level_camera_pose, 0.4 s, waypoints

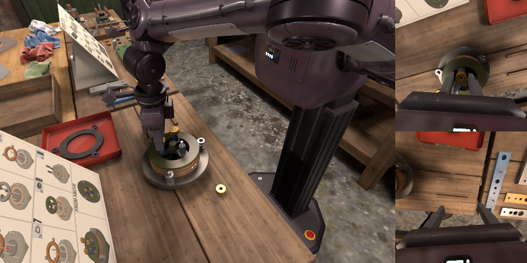R -176 365 729, 0 100 0, -60 1 80, 80. L -115 412 435, 0 100 0, -8 0 100, 34. Base. Camera 537, -3 66 75, 100 5 0
R456591432500600500440501580080 L471603359500600500492500600034 B500500500

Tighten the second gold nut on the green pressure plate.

L471603359500600500419500558034
